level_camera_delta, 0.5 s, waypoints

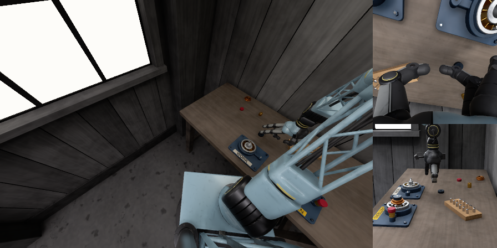R 619 722 388, 0 100 0, -78 0 63, 20, tips 0 -23 157, 30 124 157, 0 20 160, -30 124 157. Base. Camera 1689, 0 81 58, 100 0 0

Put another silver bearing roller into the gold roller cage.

R668536478500559499500t500500500i500500500m500499500r500500500 B500500500
